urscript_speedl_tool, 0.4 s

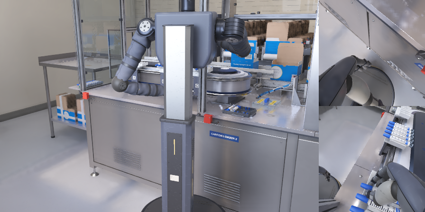R 253 355 2113, -1 91 -41, -79 25 56, 0, tips 15 35 124, 16 58 125, 7 44 68, -9 40 60, -20 39 54. L 134 651 1860, 61 72 -32, 37 -62 -69, 96, tips 15 12 123, 21 -106 124, 4 -106 125, -13 -107 122, -28 -104 102. Base. Camera 1416, 0 28 96, 100 2 0

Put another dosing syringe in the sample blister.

speedl(in_tool([0.027, -0.079, -0.090, 0.00, 0.00, 0.00]), a=5) # right
rq_move(255) # right
set_thumb([0.000, 0.000, 0.000]) # right
set_index([0.000, 0.000, 0.000]) # right
set_middle([0.000, 0.000, -0.003]) # right
set_ring([0.000, 0.002, -0.002]) # right
set_little([-0.002, 0.003, -0.006]) # right
speedl(in_tool([0.000, 0.000, 0.000, 0.00, 0.00, 0.00]), a=5) # left
rq_move(0) # left
set_thumb([0.000, 0.000, 0.000]) # left
set_index([0.000, 0.000, 0.000]) # left
set_middle([0.000, 0.000, 0.000]) # left
set_ring([0.000, 0.000, 0.000]) # left
set_little([0.000, 0.000, 0.000]) # left
set_base([0.000, 0.000, 0.000])
